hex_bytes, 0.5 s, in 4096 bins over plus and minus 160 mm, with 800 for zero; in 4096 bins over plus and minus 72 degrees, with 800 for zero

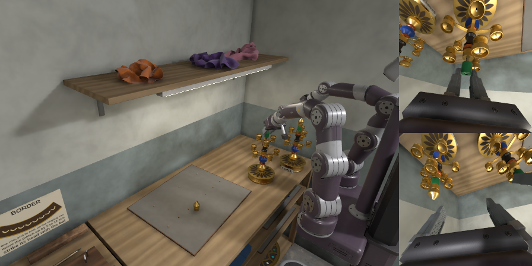R 539 465 1241, -34 79 51, -83 0 -55, 94. L 375 543 1174, -12 75 65, -98 0 -17, 23. Base. Camera 843, 1 43 90, 100 -2 0

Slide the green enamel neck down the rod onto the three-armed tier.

80080080080080080000085B80086B8018067FEFF0800800800
